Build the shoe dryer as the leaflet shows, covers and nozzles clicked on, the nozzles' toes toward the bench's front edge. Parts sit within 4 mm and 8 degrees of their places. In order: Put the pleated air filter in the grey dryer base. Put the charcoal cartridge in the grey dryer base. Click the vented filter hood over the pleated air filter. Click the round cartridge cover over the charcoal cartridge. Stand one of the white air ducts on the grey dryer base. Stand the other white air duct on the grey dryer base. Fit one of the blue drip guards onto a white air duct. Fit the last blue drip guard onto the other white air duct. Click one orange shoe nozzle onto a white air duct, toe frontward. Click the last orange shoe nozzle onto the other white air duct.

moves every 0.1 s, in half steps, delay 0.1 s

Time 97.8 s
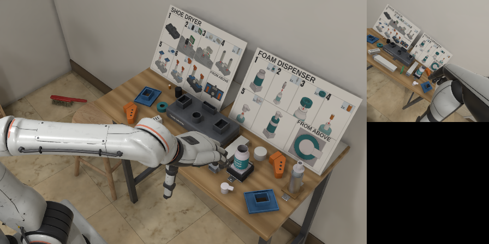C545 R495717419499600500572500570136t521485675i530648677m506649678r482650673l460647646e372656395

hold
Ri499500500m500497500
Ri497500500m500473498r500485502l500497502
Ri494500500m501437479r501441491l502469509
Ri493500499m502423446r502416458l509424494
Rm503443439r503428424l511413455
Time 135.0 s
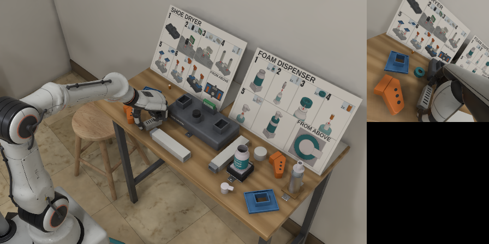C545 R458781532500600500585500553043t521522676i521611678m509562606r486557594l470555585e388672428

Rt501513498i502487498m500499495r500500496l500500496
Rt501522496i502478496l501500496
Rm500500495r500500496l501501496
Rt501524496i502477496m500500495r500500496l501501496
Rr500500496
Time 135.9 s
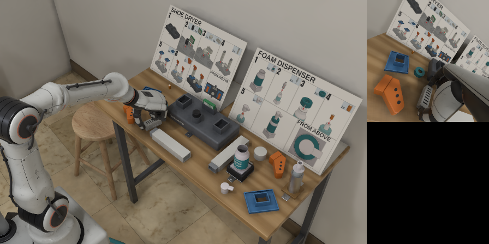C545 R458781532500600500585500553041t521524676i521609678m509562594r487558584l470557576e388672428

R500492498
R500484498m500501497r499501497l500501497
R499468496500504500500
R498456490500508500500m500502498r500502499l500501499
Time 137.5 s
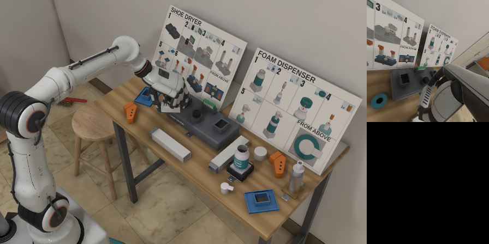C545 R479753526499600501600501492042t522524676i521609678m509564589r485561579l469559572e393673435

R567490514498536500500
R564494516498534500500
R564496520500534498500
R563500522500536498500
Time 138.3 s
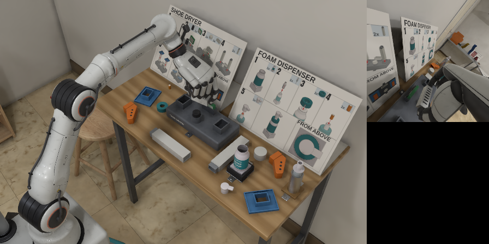C545 R507752535499600500581500442042t522524676i521609678m509564589r485561579l469559572e417691466

R530510515500518498500
R517506509500510500500
R508502503500504500500
hold
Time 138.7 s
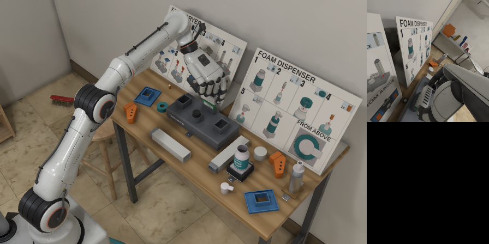C545 R514754539500600500572500430042t522524676i521609678m509564589r485561579l469559572e426704476

hold
hold
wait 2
R496498497
hold
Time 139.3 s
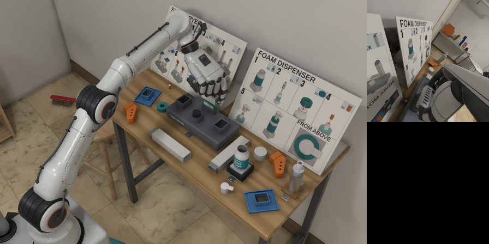C545 R514754539500600500571500430042t522524676i521609678m509564589r485561579l469559572e426705477

hold
hold
R500500498t502533493i503468493
R498504498t503536492i504465492
R498508498t503537492i504464492
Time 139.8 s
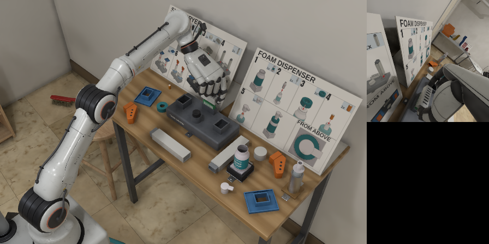C545 R514754539500600500572500430041t522524676i521609678m509564589r485561579l469559572e426705476

R496510499
R496510497
R498508498t502536492i504465492
R500508498t502534493i504467493
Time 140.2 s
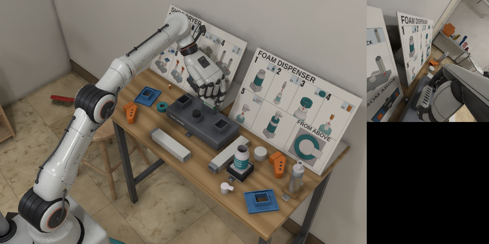C545 R514757539500600500572500430041t522524676i521609678m509564589r485561579l469559572e425704476

R498510498
R498510498t502533493i504468493
R500508498
R500508498
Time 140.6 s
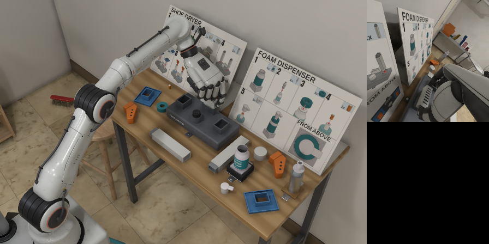C545 R514759539500600500572500430041t522524676i521609678m509564589r485561579l469559572e425704476

R498510498
R498510498
R500508498
R500508498
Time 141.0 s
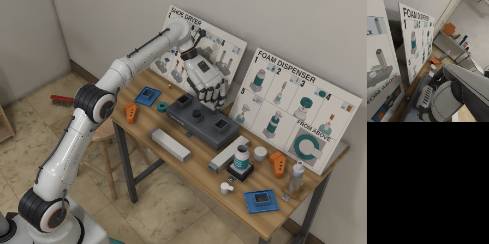C545 R514762539500600500572500430041t522524676i522609678m509564589r485561579l469559572e425704476

R498510498
R498510498
R498508498
R498512498
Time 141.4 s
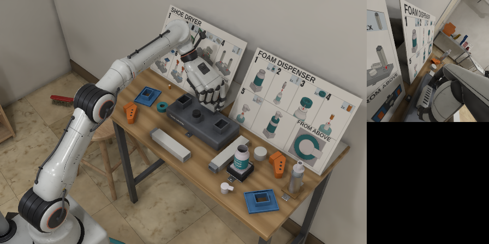C545 R514764539500600500572500430041t521524676i522609678m509564589r485561579l469559572e425703475

R500518498
R500522498
R498526498
R498530498t503534493i504467493
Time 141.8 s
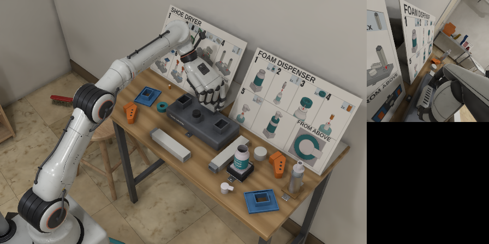C545 R514764539500600500572500430041t521524676i521609678m509564589r485561579l469559572e425703475

R500498498500500500500
hold
hold
hold
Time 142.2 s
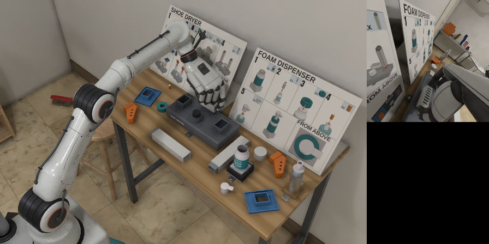C545 R514764539500600500571500430041t521524676i522609678m509564589r485561579l469559572e425703475

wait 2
R500494498500500502500
R500490498
hold
Rt503533493i503468493
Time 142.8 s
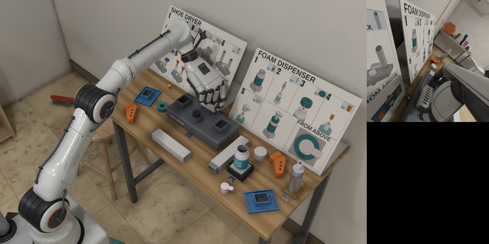C545 R514764539499600500571501430041t521524676i522609678m509564589r485561579l469559572e425704476

hold
hold
R498498498
hold
hold
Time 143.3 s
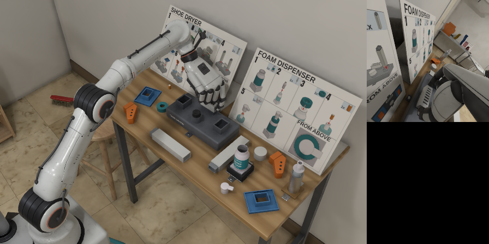C545 R514764539500600500571500430041t521524676i521609678m509564589r485561579l469559572e425703475

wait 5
Rt502523496i502477496
Rt501507499i501493499
Rt500499500i500501500r501500500l499500500
Rt500499500i500501500
Rt500498500i500501500
Rt500498500i500502500
Rt500495500i500504500m500499503r499499502l501500502
Rt500496500i500504500m500499508l503496504
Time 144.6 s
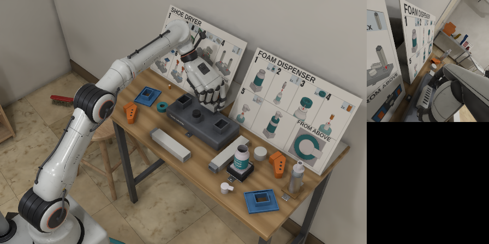C545 R514764539499600500571501430046t521521676i521613678m509564589r486561580l467559572e425703475

Rt500498500i500501500m500499508r500497509l501498504
Rm500500509r500498505l501498507
R500496498t500497500i500502500m500500508r500499504l501499506
R500486498i500503500m500499507r500498505l501500504
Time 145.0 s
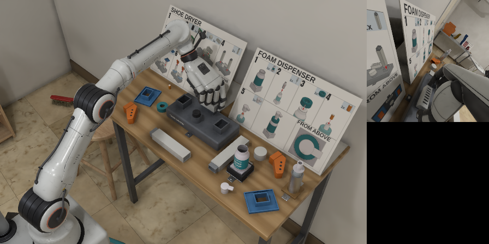C545 R514764539499600500571501430050t521518676i521615678m509563600r486558587l469556579e425703475

R501476496l501500502
R501464494500498500500r500498504l500500503
R508456489500494500500r500500503
R518456476500486500500r500501502
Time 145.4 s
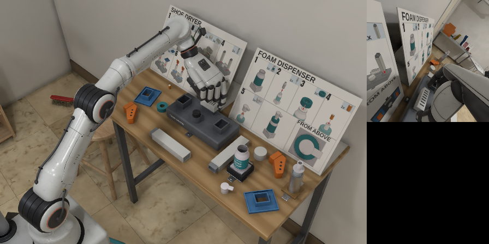C545 R514758539500600500572500431053t521515676i521618678m509562605r486556592l469556583e425703475

R528462466500478500500t500504500i500497500l501500501
R540470454500470500500t500510500i500491500r500501501
R547480447500466498500t500502500i500499500
R550490441502464498500t501511499i501490499m500500498r500501498l500500498
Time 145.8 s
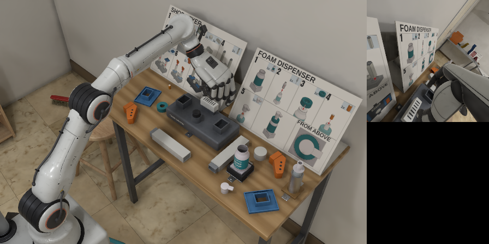C545 R521751531499600499584500446045t521521677i521612678m509562605r486557594l470556584e424697468

R550496441502464498500t500501500i500497500m500500501r499500500l500499500
R550502441502464498500t500504500i500495500m500500501
R550504441502464498500t500503500i500496500m500500501r500500501
R550508441502464498500t501516498i502484498m500500496r500501497l501501498
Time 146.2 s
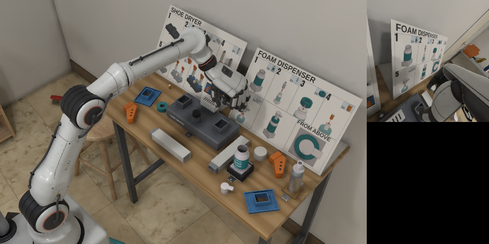C545 R533751519499600499596501471039t521524676i522608678m509562605r485557593l469555584e423689456

R549512443503464496500t500501500i500499500m500501500r501500500l501500500
R549516443503466496500t499498501m500500501r500500501
R547520443502466498500t499493501
R545526444502464498500l500500501
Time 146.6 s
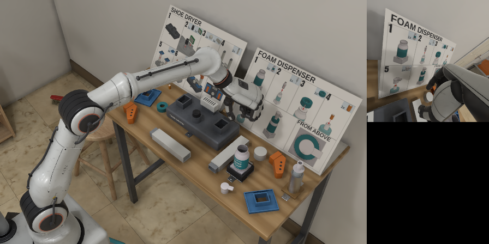C545 R544754507499600499600501498034t521528676i522605678m509562605r486557593l470555584e424685447

R545532446502464498500
R542538450502466498500
R539544455502466498500
R530546462502468498500
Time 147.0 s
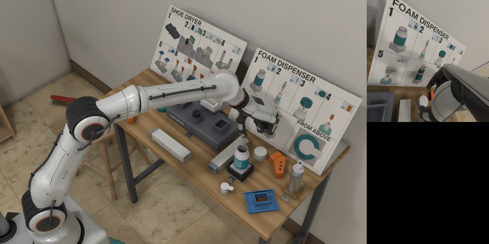C545 R553762496499600499597501526035t521527676i522606678m509562605r486557594l470555585e428686441

R523542471502474498500
R515530480502482498500
R508518489502490498500
R503506494
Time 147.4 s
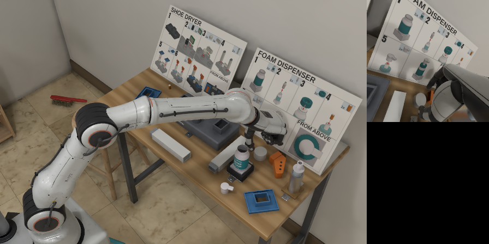C545 R558770491499600499590501543035t521527676i522606678m509562605r486557594l470555585e434689438

hold
hold
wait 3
R496498501
hold
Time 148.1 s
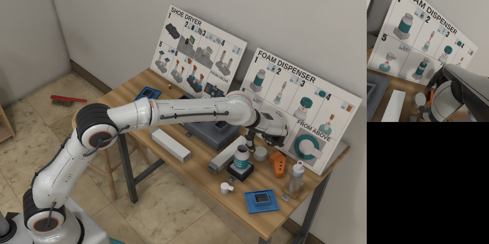C545 R559771490500600500590500543035t521527676i522606678m509562605r486557594l470555585e434689438

hold
R498500500
R498506500
R498514500
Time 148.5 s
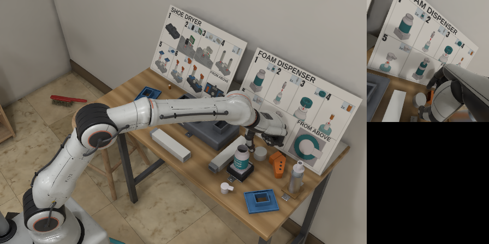C545 R558771491500600500590500543035t521527676i522606678m509562605r486557594l470555585e434689438

R500524500
R500530500
R498532500
R498528500
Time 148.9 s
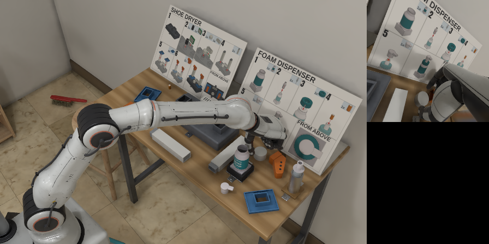C545 R559776491500600500590500543035t521527676i522606678m509562605r486557594l470555585e435690438

R498520500
R498510500
hold
hold
